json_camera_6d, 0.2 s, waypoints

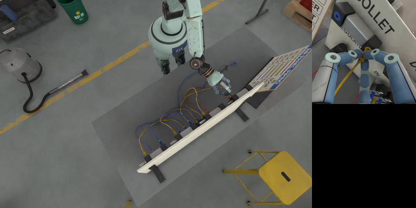R 415 -69 1051, 74 67 12, -59 72 -37, 8, tips 0 -13 145, 7 3 143, -12 9 146. Base. Camera 2083, -8 -36 -93
{"arm": {"position": [0.415, -0.069, 1.051], "rotation": [0.331, -0.203, -0.921, -0.590, 0.717, -0.370], "gripper": 0.008, "thumb": [0.000, -0.013, 0.145], "index": [0.007, 0.003, 0.143], "middle": [-0.012, 0.009, 0.146]}, "base": [0.000, 0.000, 0.000]}

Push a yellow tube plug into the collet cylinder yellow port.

{"arm": {"position": [0.416, -0.068, 1.050], "rotation": [0.338, -0.193, -0.921, -0.590, 0.719, -0.367], "gripper": 0.000, "thumb": [0.000, -0.010, 0.144], "index": [0.005, 0.003, 0.142], "middle": [-0.007, 0.004, 0.143]}, "base": [0.000, 0.000, 0.000]}
